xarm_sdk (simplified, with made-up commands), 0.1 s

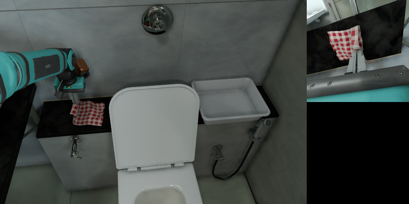R 735 -393 682, 5 -3 -100, 42 91 0, 2. Camera -59 -315 1464, 59 -34 -73, -48 -87 2
arm.set_servo_cartesian([735.1, -393.2, 682.0, -179.8, 3.1, 155.0])
arm.set_gripper_position(13)

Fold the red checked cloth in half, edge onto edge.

arm.set_servo_cartesian([727.3, -411.5, 667.4, -179.8, 3.0, 153.9])
arm.set_gripper_position(2)
